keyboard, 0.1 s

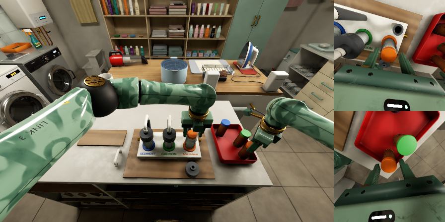R 368 480 273, 0 100 0, 66 0 75, 54. L 111 451 309, 0 100 0, 100 0 -1, 56. Base. Head 0 45. Camera 589, 0 71 71, 100 0 0

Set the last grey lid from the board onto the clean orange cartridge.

R> r4 L> r4
